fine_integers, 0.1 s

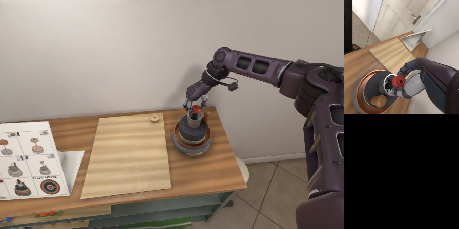R 539 -155 223, 1 -9 -100, -13 99 -9, 29, tips 13 18 104, 20 59 106, 6 60 106, -8 34 53, -18 33 48. Base. Camera 129 -12 667, 66 -8 -75, -13 -99 0
53892,-15497,22270,-2051,31301,-1381,2911,1271,1785,10444,2045,5861,10563,566,6050,10554,-826,3396,5297,-1755,3293,4796,0,0,0

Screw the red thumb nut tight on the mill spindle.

53936,-15535,22307,5212,31147,-1344,1411,1360,3252,10153,1948,5046,10364,473,5246,10354,-828,3401,5138,-1700,3394,4641,-1,-1,1
